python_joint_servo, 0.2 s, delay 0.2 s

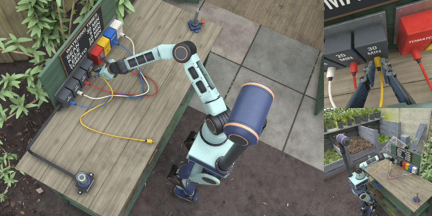R joints 34 61 44 86 84 -21 -117, 774 -51 92, 65 3 -76, 4 -100 0, 18. Torso joints 390. Base. Camera 65 707 1777, 15 -40 -90, -89 -46 6
arm.servo_j([0.594, 1.071, 0.768, 1.503, 1.469, -0.368, -2.050])
arm.gripper.move(0.018)
torso.move(0.390)
base.move(0.000, 0.000, 0.000)

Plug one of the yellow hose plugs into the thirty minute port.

arm.servo_j([0.596, 1.073, 0.771, 1.500, 1.484, -0.369, -2.068])
arm.gripper.move(0.000)
